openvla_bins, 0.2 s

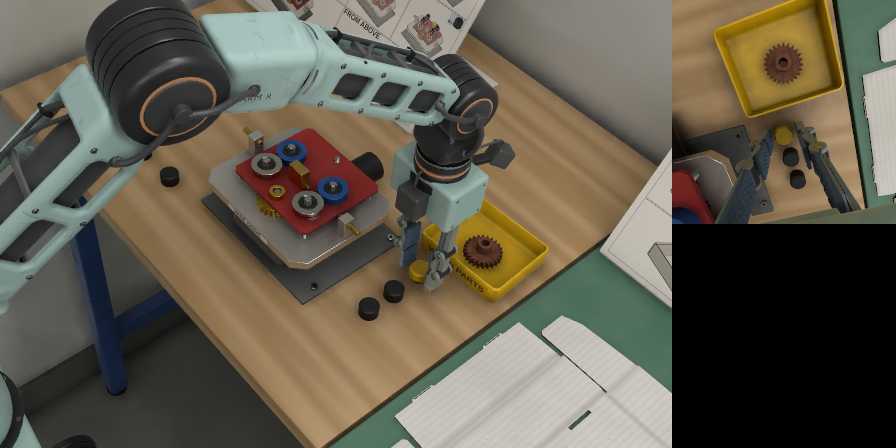R 107 50 1168, -6 65 76, 65 60 -46, 36. Base. Camera 939, 6 -65 -75

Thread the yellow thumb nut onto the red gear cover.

128 128 128 128 129 128 28 128 128 128
